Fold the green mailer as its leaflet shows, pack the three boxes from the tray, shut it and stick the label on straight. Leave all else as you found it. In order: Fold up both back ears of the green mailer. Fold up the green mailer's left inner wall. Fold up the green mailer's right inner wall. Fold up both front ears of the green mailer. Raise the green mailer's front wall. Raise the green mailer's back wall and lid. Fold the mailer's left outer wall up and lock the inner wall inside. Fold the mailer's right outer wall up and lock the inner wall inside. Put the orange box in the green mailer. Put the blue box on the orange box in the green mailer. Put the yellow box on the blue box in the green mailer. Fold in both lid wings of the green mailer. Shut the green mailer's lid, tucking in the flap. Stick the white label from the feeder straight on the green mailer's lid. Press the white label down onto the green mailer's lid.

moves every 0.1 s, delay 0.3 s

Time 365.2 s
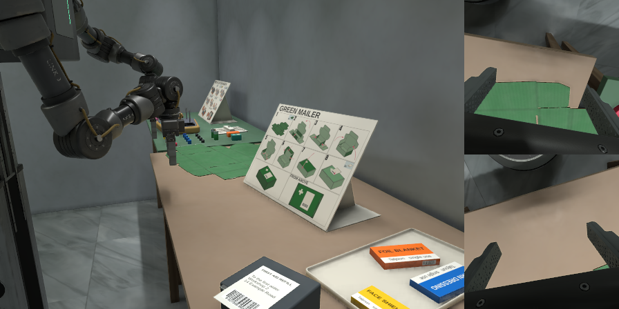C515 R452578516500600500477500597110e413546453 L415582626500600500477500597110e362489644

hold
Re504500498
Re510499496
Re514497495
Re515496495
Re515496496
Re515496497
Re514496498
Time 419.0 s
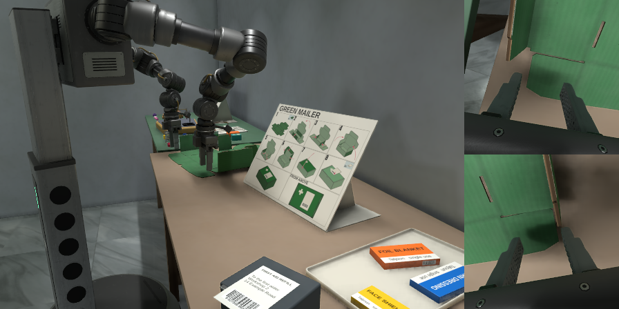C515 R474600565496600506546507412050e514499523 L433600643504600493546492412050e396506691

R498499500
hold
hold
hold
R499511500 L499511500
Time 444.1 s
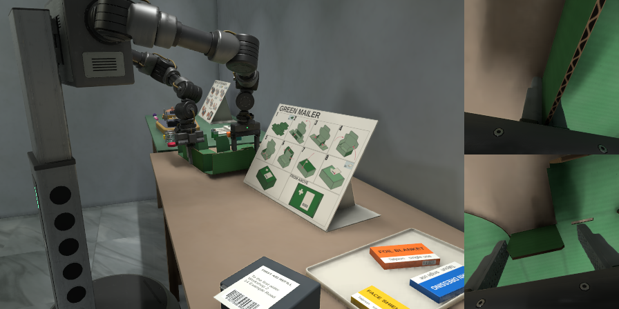C515 R511596593501600501410501456087e510499538 L458607600509598485590499544003e423515660

R478489490499500502496 L501507502
R477495489e503492496
R479495491e503488499
R478499490e502494498
R478502490
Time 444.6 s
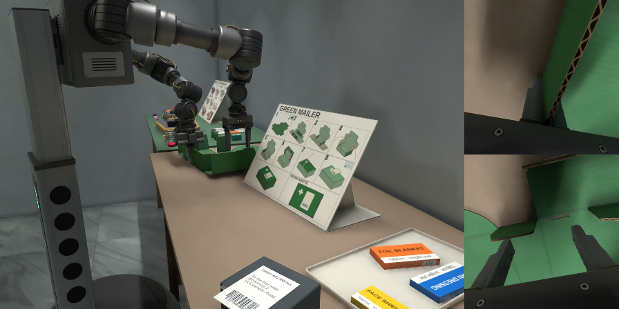C515 R502589588500600501410501456074e512495534 L458607600509598485590499544003e423515660

R482506491
R485509492
R489510494
R493509497
R494509498
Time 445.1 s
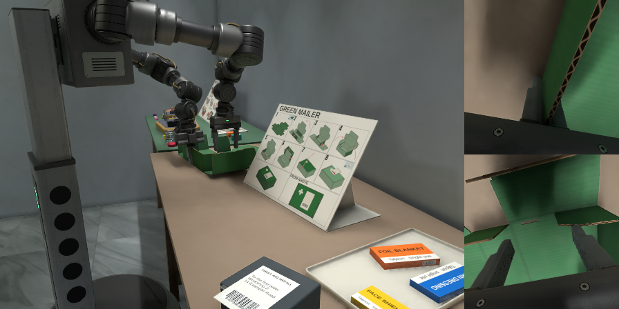C515 R491589583500600500410500456074e513496532 L458607600509598485589499545003e424515659

hold
hold
hold
L501502501500500500510
L500497500500501500509
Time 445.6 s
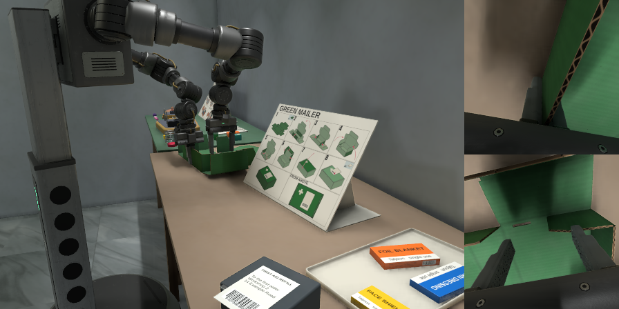C515 R489590582499600500410499456073e513497532 L457607600508598484590499544003e424515659

L502497497500500500500
L503498493499500500500
R501506499501500498500 L507499485497500499500
L511499477495500498500
L513500472494500497500e506504486
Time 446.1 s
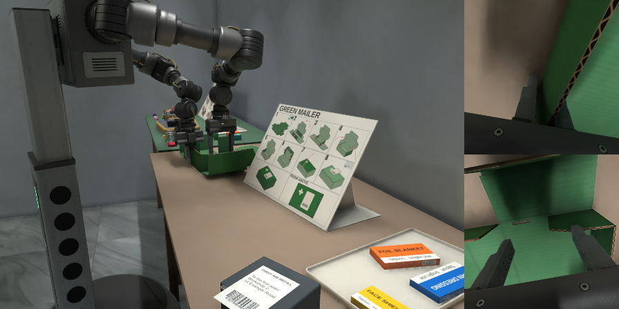C515 R488591582498600499410498455074e512497532 L457606599508598484591500542012e424514659

L514500472494500497500
L509500483
hold
hold
L500500501500500500496
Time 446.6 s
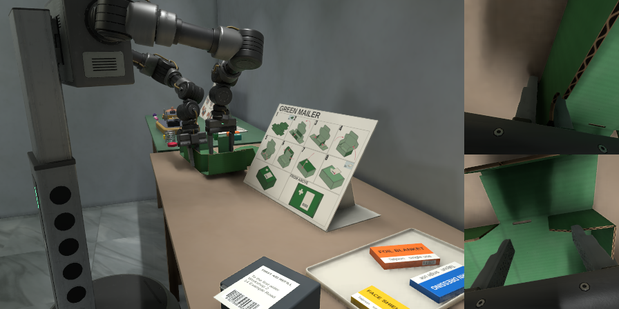C515 R488591582498600500410498456074e512497532 L463606587511596475591500542012e426517653

hold
L501500500500500500497
hold
L503500501500499499497
hold
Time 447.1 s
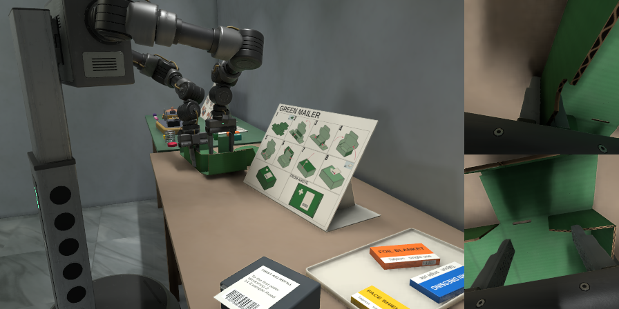C515 R488591582498600500410498456074e512497532 L463606586511596475591501542003e426517653

R500504499500500499505 L503501501
R501493499e502491501 L503504501
R504481501501500498509e504477503 L502507501
R516481506e504474503
R528488512500501500504
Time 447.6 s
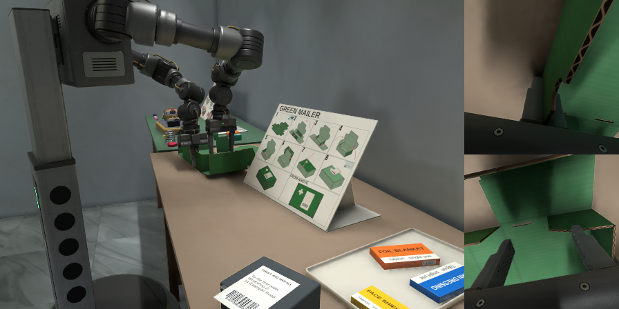C515 R488590582498600499410498456074e513496532 L463606586511596475591500542002e427517653

R538496515
R543500516500501500503
R544501517
R540500516
R526500510500501500500
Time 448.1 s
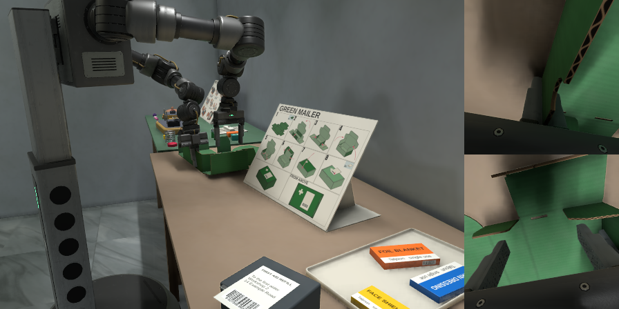C515 R501584586499600500410499457090e514488534 L464606586513596476591499542002e426517653

hold
hold
hold
R501501501
hold
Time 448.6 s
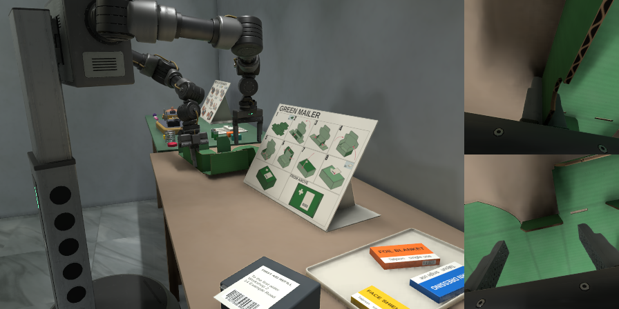C515 R514584592499600500409499458090e512487538 L464606586512596476591499542002e426517653

R500509500
R500523499
R500532499
R500533499
R497523498
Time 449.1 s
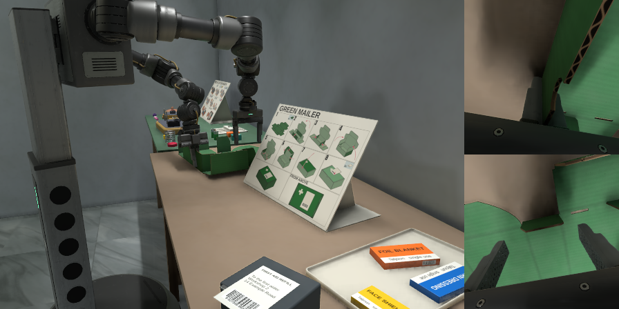C515 R514586592499600500409499458090e512490538 L464606586512596476591499542002e426517653

R493511496e500504497
R492499496501501499497
R493492497
R492490497500500501497
R491489497
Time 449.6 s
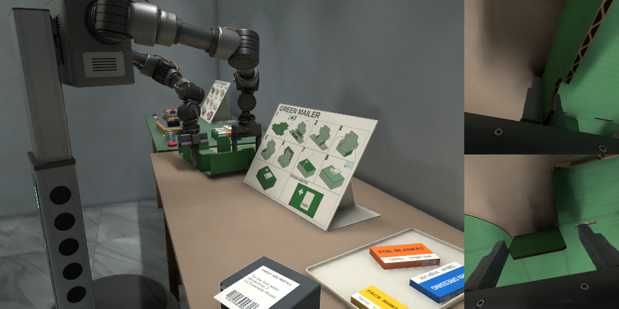C515 R512598590500600500409500458090e511496538 L464606586512596476591499542002e427517653

R489489496499500501496
R488490495
R489494495
R493499497
R495503498
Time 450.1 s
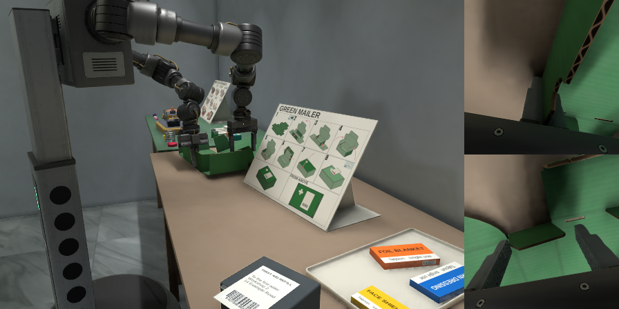C515 R508592589501600501409502459082e513492535 L463606586511596475591500541002e427517653

hold
hold
R504507501499499503503
R512511504499499503505
R514514505
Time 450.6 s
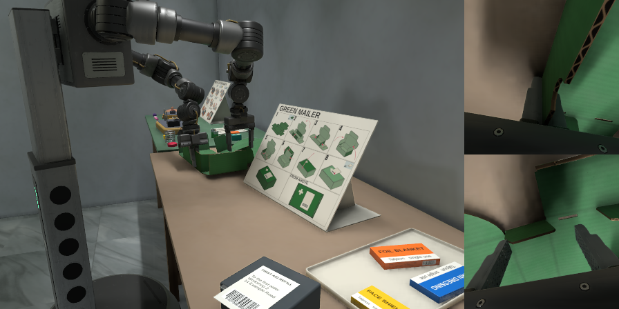C515 R507590588502600501409503459082e513492535 L463606586511596475591500541002e427517653

R513514505499500501503
R510516503
R504518501
R498512498
R494503497
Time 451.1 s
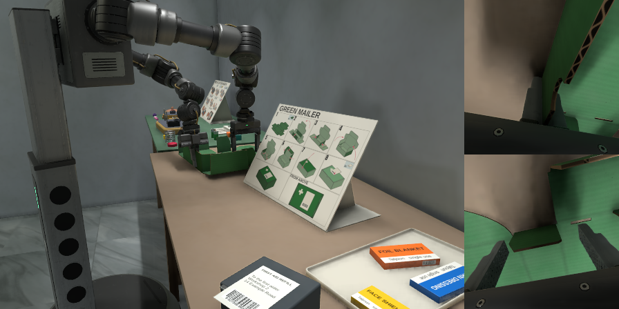C515 R513596590500600500409500458090e511496538 L463606586512596475591499542002e427517653

R493497496
R492494496500500501494
R490490496
R488489495499500501493e503491497
R486489494e503490496
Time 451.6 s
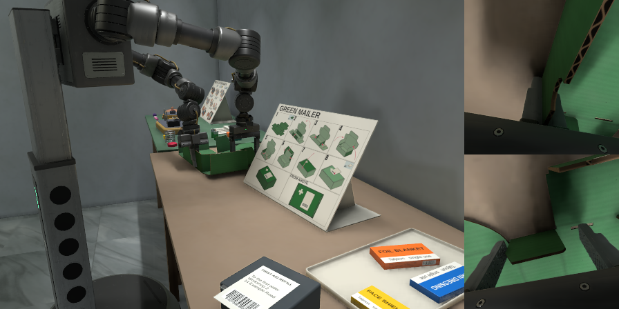C515 R511597589501600501409501458087e511497537 L463606586512596475591500541002e427517653

R482490492499499502495
R480492491
R480494491
R486499493
R493503496
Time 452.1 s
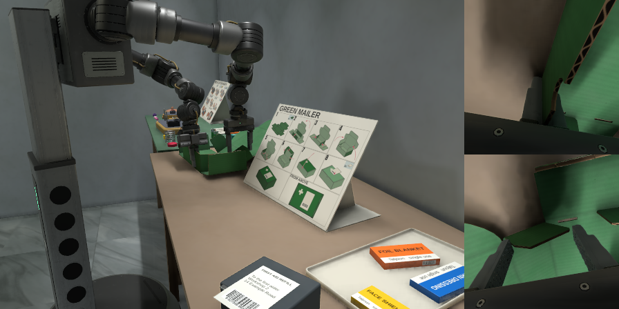C515 R505590586502600501409502458076e513492533 L462606586511596475591500540002e427517653

hold
hold
R491504496499500502497
R484503493
R480504491
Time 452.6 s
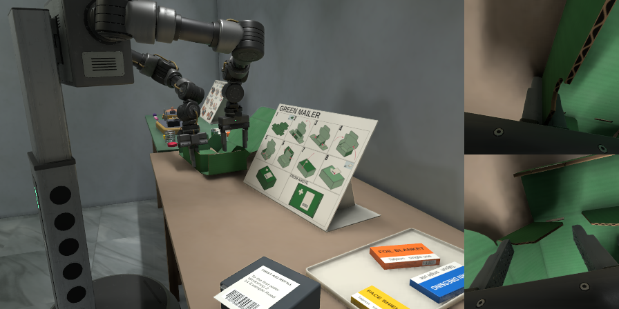C515 R502589585502600501409502458076e514491532 L462606586511596475591500540002e427517652

R480506491
R480509492
R482512493
R485514494
R489514495
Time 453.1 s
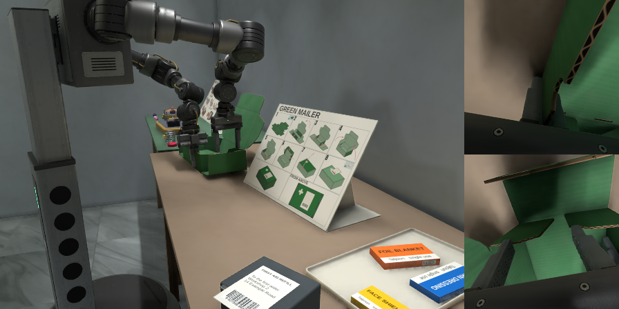C515 R493588581503600501409503458073e514493531 L463606586511596475591500541002e427517652

R494511497
R494511497498500503503
R495511498499500503503
hold
hold
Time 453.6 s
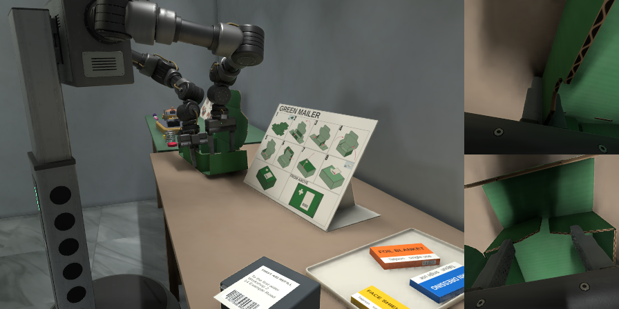C515 R489590580502600501409502458072e513495532 L463606586513596476591499542002e426517653

hold
hold
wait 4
L501503501499500502513
R496511497499499502495 L500498501499500502528
L499486504
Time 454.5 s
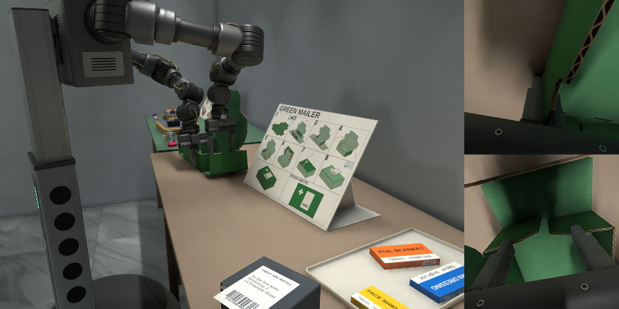C515 R489590580501600501409502459074e513495531 L463606586513596476591498542002e426517653

R499510498499500501495 L497473508500500501521
L494463514502501501500
L493458517504501502510
L494462520504503501500
L494469521504506500507e502469515
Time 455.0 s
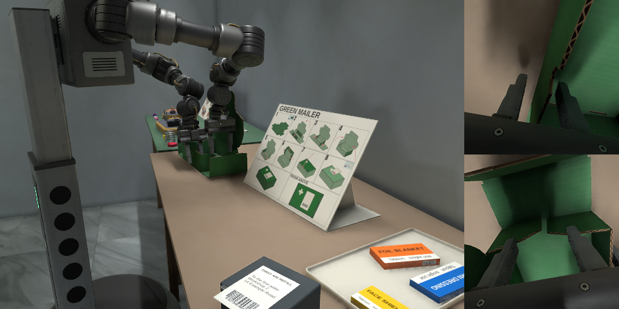C515 R488591580501600501409501458063e513495531 L462598588511596476591500541042e427510657

L495481522503511498500e497478516
L497491522502515497506e492487518
L497497523501517496500
L498499523501518495507
L497499523502518495500
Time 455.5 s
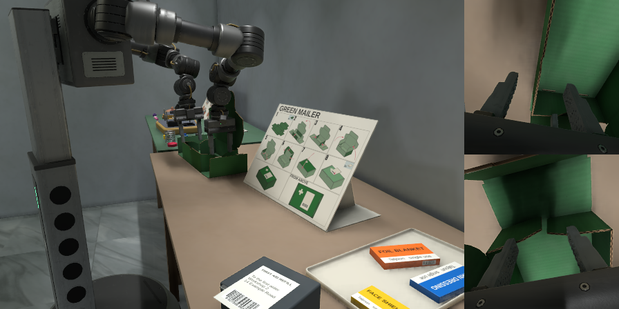C515 R488591580501600501409501458063e513495531 L458582599511598481595496530065e426498666

L498499523502518495506
L498499522501517495500
L498499522501517495506
L498499522501518495500
L497500522501518495506
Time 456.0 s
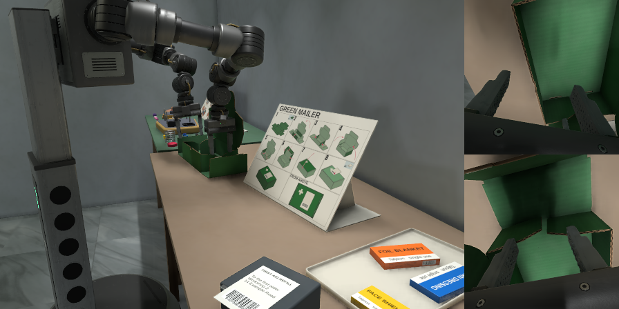C515 R488591580501600501409501458063e513495531 L456580611513597480599486496078e418494677

L497501522501518495500
L498501523501518494504
L498501522501517494500e483493515
L497502522502517495504
L498503522502518495500
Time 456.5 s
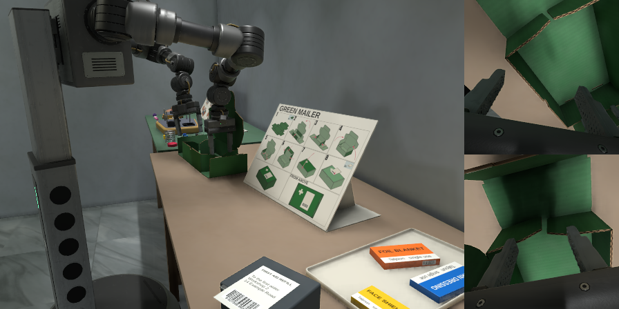C515 R488591580501600501409501458063e513495531 L454580623515596477590477464094e409492686

L498504522501518495504
L497505523501518495500
L497505523501518495504
L498504522501518495500
L497505522502517495504
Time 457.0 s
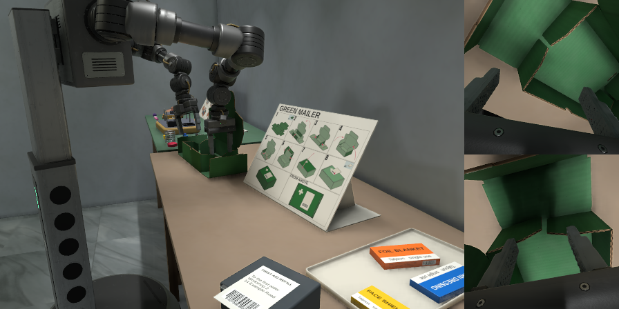C515 R488591580501600501409501458063e513495531 L452581635517595474571470436102e400490693

L497505522502517494500
L497504521501517495500
L499503513500510497500
hold
hold
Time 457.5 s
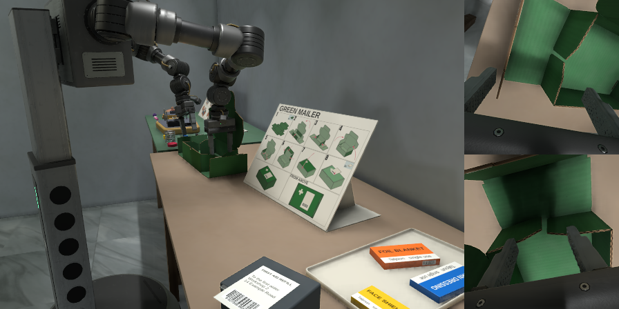C515 R488591580501600501409501458063e513495531 L450583647518594471543466416110e392489697

hold
hold
hold
L502501501
L503501501
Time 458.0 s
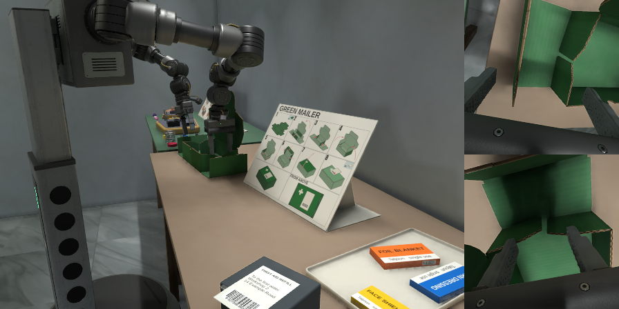C515 R488591580501600501409501458063e513495531 L450584649518594470538465414110e392489698

hold
hold
hold
R499509498499500502503 L503510493503500502500
R499509498499500502506 L506519486506500503500
L507523484508500504500
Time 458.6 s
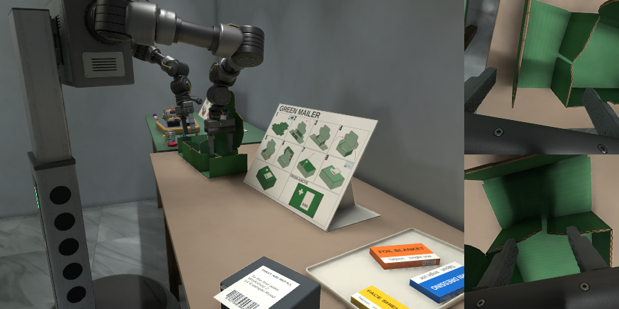C515 R488591580501600501409501458063e513495531 L450584649518594470538465414110e392489697

R499510498 L506524487509500504500e530509479
L504526492510500505500
L503527496510500506500
L503526497509500506500
L503522497507500505500
